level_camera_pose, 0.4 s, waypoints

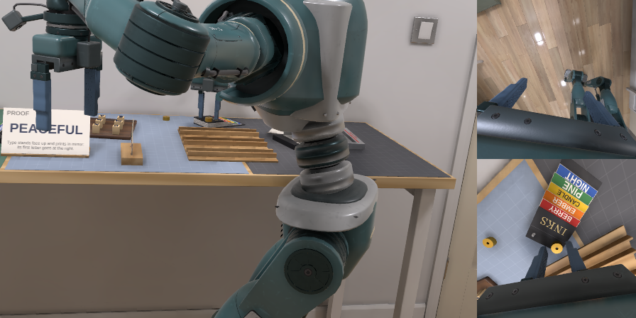R -57 403 1789, 0 100 0, 99 0 -17, 36. L -240 220 900, 0 100 0, 34 0 94, 110. Base. Camera 1264, 2 29 96, 100 -8 0
R486601697500600500599500483036 L440555475500600500534500594110 B500500500

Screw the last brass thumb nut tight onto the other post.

R480592700500600500600500495042
